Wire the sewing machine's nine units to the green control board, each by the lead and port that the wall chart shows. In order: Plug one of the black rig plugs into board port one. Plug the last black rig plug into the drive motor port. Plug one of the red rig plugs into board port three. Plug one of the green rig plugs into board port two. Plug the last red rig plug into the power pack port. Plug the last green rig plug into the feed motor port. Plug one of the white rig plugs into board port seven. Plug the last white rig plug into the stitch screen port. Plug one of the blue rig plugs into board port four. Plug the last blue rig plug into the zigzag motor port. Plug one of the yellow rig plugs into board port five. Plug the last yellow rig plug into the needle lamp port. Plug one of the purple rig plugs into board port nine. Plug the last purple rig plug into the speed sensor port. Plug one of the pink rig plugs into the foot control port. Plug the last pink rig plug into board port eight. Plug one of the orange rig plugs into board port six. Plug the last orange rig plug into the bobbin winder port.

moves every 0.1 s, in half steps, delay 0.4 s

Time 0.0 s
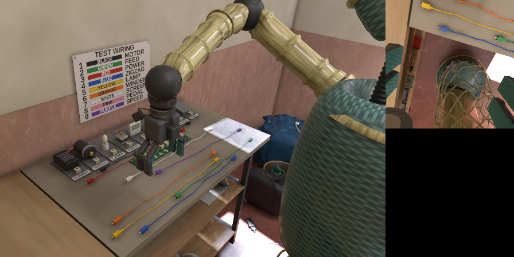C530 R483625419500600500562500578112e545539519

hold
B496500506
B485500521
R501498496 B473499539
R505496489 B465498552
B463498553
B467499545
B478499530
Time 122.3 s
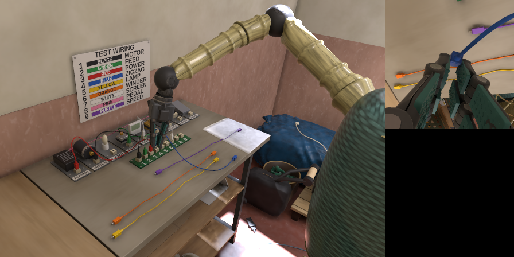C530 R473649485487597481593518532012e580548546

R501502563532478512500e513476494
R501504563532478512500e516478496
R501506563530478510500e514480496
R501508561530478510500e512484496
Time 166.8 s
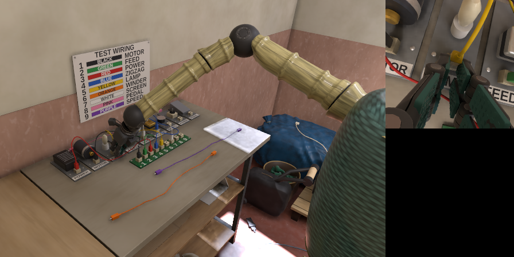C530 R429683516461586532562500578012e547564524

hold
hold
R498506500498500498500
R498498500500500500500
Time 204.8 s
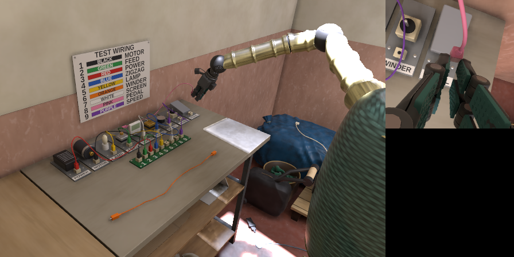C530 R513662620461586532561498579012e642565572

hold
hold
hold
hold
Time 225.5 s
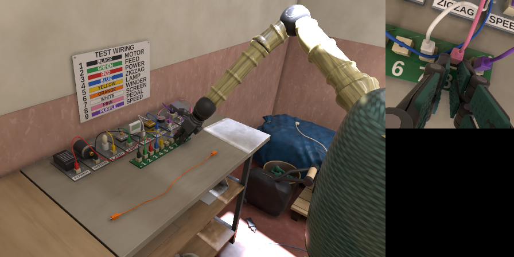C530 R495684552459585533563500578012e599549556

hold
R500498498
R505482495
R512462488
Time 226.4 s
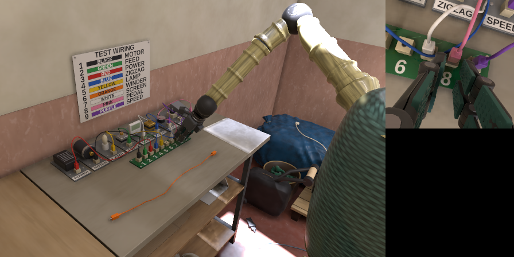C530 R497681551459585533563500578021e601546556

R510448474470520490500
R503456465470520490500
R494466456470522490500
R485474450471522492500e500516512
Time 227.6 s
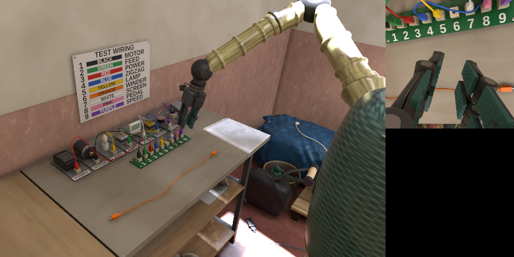C530 R499651526480598494589521540027e611534553

R462494431473524494500e465522499
R462496429473524496500e465522499
R462498429473524496500e468524501
R460500429473526498500e465526499
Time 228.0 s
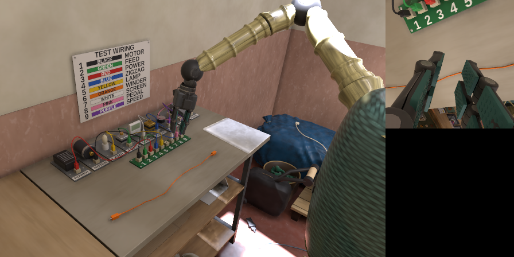C530 R491650511482596479596522519027e603538552

R460504429474526500505
R457508423474526500500
R456510421474526502506
R456514421474528504500e463530495
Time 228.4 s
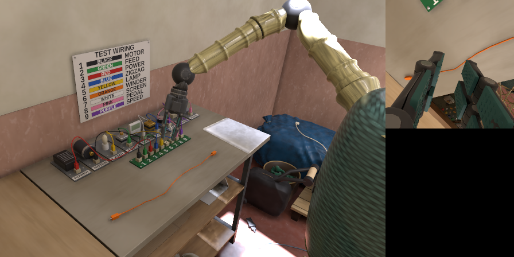C530 R483649496482591463598519497027e595542551

R455518422475528506504e463532495
R454522420477528507500e456530488
R454524418477528509505
R454524420477528509500
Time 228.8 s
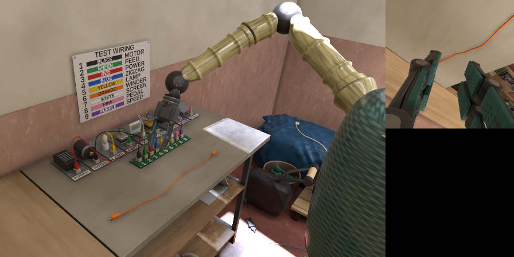C530 R474650479474583451596515475036e586546549

R454524420477530509503
R454524420479528507500
R454526420477528507504
R454530420477528509500
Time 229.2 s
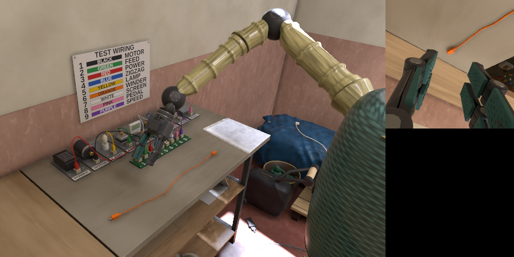C530 R464655462460573444588512454046e577552546

R456536421479530509500
R465548438483524506500e441552466
R476556459489516506500
R489548481
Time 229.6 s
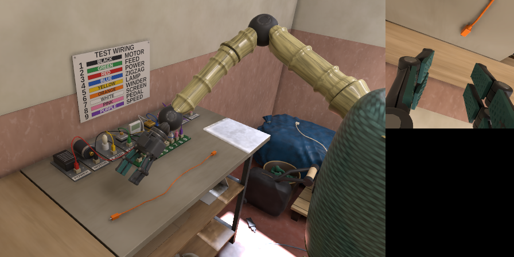C530 R454660445445561443576507435053e564558539

R499532496498502502503
R502514500
hold
hold
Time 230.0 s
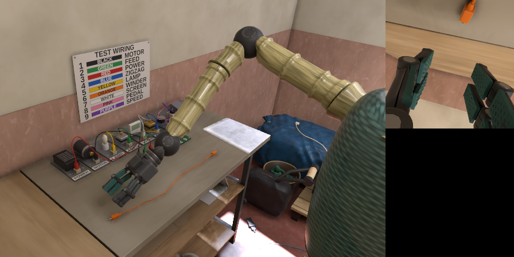C530 R446670431434551446563500423053e552569532

hold
hold
hold
hold
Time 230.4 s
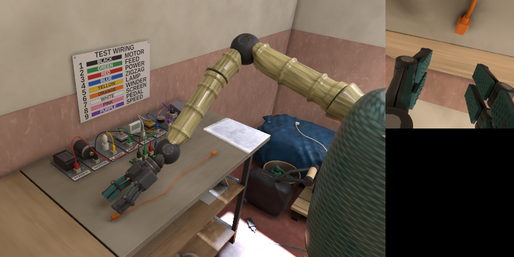C530 R446674431433550446563500422056e551574533

hold
hold
R500502500
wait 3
R500508500500500500468
R498518500
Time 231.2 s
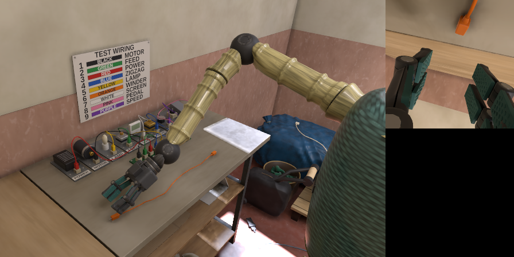C530 R446674431433550446563500422056e551574533

R498530500500498500500
R498536500
R500536500
R500530500
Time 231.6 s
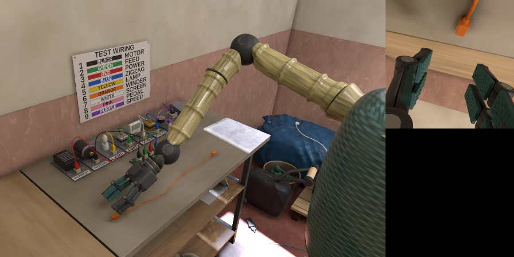C530 R446675431433550446563500422051e551574533

R500520500
R500512500
hold
hold
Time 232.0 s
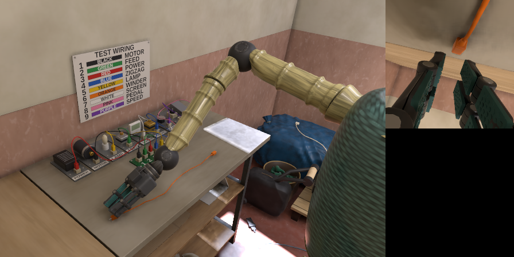C530 R446681431433550445564500423024e550582534

R500500498500498500476
hold
R500500500
hold
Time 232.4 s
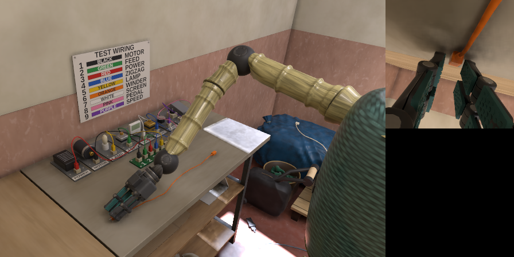C530 R446685431433550445564500423024e549585534

hold
hold
hold
hold
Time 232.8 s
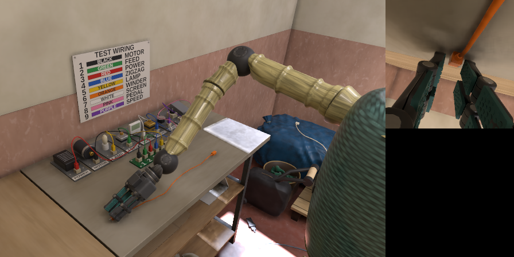C530 R446686431434550445564500423024e549586534

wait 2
R502478502
R503456508502496498500
R512444529507484495500
R521444550511474490500
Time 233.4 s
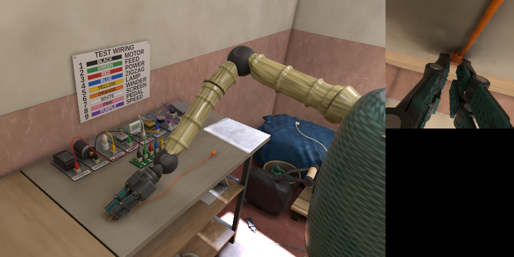C530 R446685431434550445564500423012e549586534

R525446563512468488500
R525452565512468488500e552482541
R525454563514468486500e548488536
R525454563514466486500e540486529
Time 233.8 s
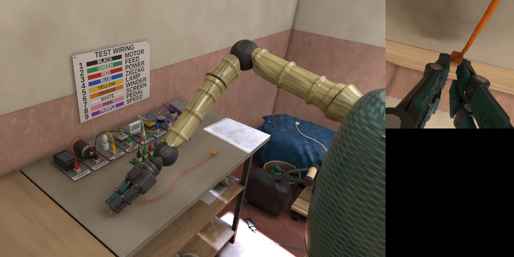C530 R447678433437553443568501426012e553579536

R525454565514466488500e533480520
R525452565514466488500e524482513
R527458565516468488500
R525462563517468490500
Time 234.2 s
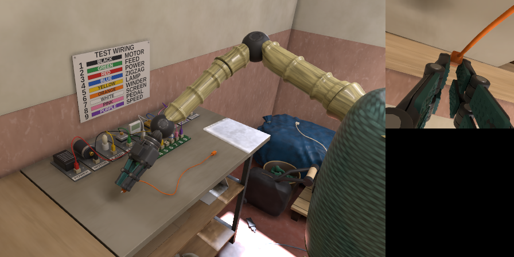C530 R452667447456563436583501444012e564573545

R525468563519468493500
R525472563524468497500e509468495
R525478561524470499500e509470495
R523484561524472501500e509470495
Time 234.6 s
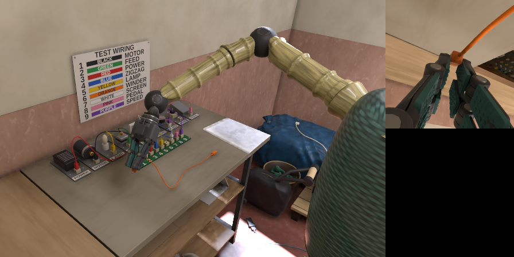C530 R458657461477573435594498465012e570568548

R523490561527474504500e511466494
R521494562527474506500e513466494
R522498557527474508500e516468496
R520502556530476510500e518466495
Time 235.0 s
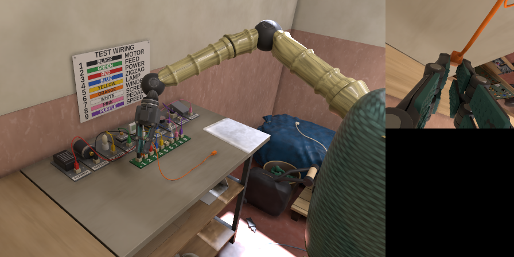C530 R463651475493583444599500487012e573562548

R520502556530476510500e520468497
R520504554528476510500
R518504554528478512500
R518504552528478512500
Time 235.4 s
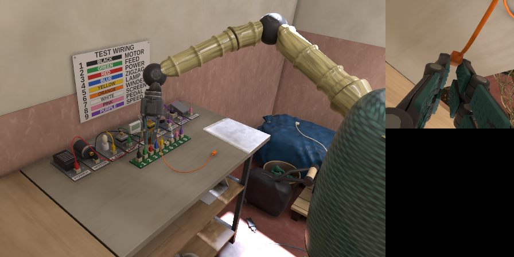C530 R468649488498592460600505507012e576555547

R519502552526478510500e527474502
R519502552526478510500e527478504
R520502554528476512500e529476502
R518504554528476512500e528474500
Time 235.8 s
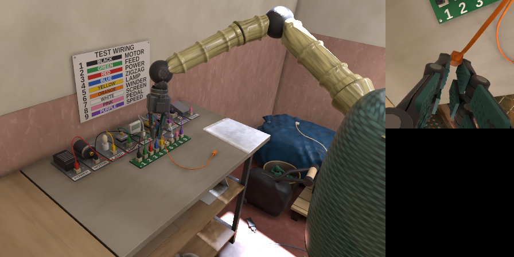C530 R472650500495598479596511525012e581549547

R518502552528478512500e528476500
R519502550526478512500e529476502
R519504552526478512500e529478502
R518506554528478512500e529482502
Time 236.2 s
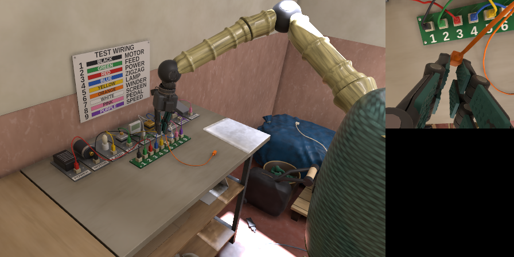C530 R476651512488599497589512544012e587544548

R518510552528478510500e527486502
R518514552528478510500e525488505
R518526552526478512500e519498507
R517542546524480513500e512510512
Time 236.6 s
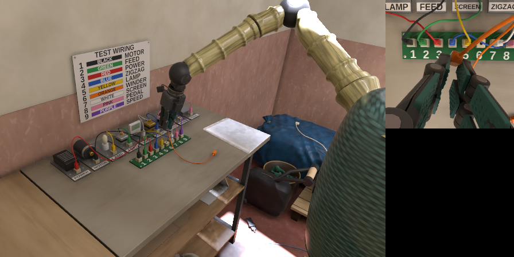C530 R480651524477596513579510561012e593539548

R512560529515488508500e494524513
R506568511e477534509
R500554500502500500500e477530505
R500530498
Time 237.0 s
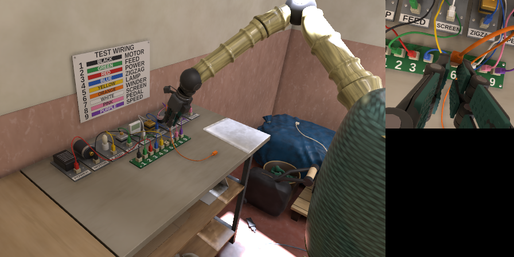C530 R483655535466590527567503574012e599537550

R502512498
hold
hold
hold
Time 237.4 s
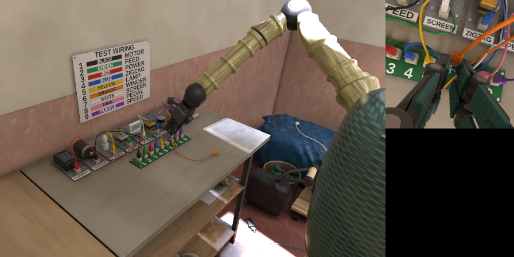C530 R485667540461587531563500578012e596543552

R505500495
R512502488
R516510486500498500500
R514522486
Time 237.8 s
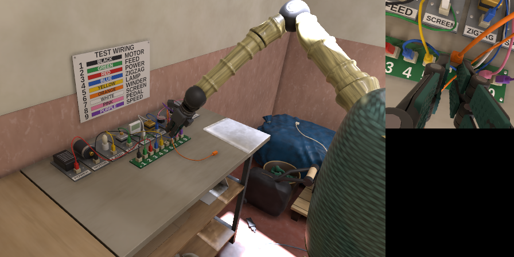C530 R485670539461586532563500578012e595544552

R509532491
R503536495
R498536500
R493532505
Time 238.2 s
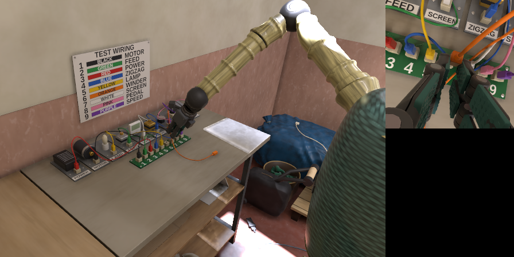C530 R487670538461586531562500578012e596544553

R485522510
R482508515
R485500510
R491500505
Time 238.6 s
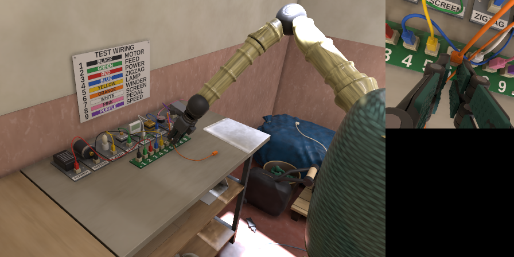C530 R488677537461587531562500578012e593548553

R496504503
R498510500
R500512500
R498510500
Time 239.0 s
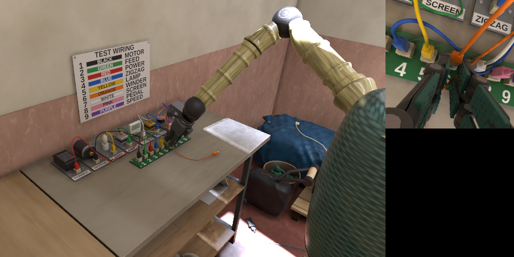C530 R485681539461587531562500578012e590550553

R498512500
R498514500500500500500
R498518500
R498520500
